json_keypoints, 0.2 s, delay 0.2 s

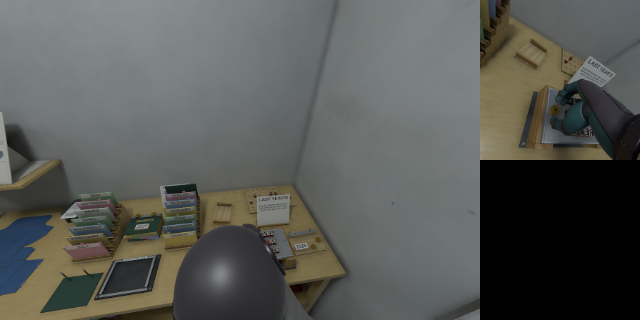R 412 98 118, 0 2 -100, 97 -24 0, 35, tips 15 22 124, 24 72 125, 6 71 125, -10 40 66, -22 39 60. Base. Camera 30 148 785, 84 -6 -54, -7 -100 0
{"arm": {"points": [411.5, 94.9, 238.4, 385.5, 104.0, 118.5, 438.5, 91.2, 118.4], "thumb": [15.1, 22.1, 124.1], "index": [23.8, 72.0, 125.2], "middle": [6.1, 71.4, 124.8], "ring": [-10.2, 40.3, 66.1], "little": [-21.6, 39.2, 59.6]}, "base": [0.0, 0.0, 0.000]}

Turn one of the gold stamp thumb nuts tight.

{"arm": {"points": [410.3, 96.0, 240.4, 388.0, 88.3, 119.6, 437.9, 110.5, 121.4], "thumb": [15.1, 22.5, 124.0], "index": [23.7, 72.3, 125.3], "middle": [6.0, 71.1, 124.8], "ring": [-10.2, 39.9, 65.5], "little": [-21.4, 39.2, 59.8]}, "base": [0.1, 0.1, 0.000]}
